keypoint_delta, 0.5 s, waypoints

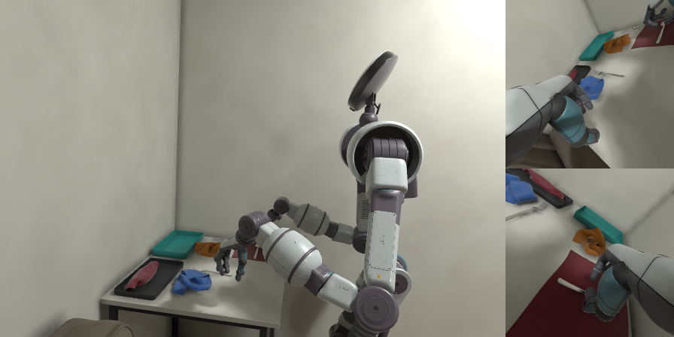R 60 657 1732, 0 100 0, -99 0 16, 8, tips 24 38 133, 26 79 136, 9 54 92. L -45 574 1214, 0 100 0, 73 0 -68, 48, tips 21 -24 153, 30 -92 154, 6 -93 154. Base. Camera 704, 1 14 99, 100 -6 0

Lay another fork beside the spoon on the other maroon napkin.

R424489362502501519498501483t500499500m500500500 L500500500503500497497500503t500500500i500500500m500500500 B500500500
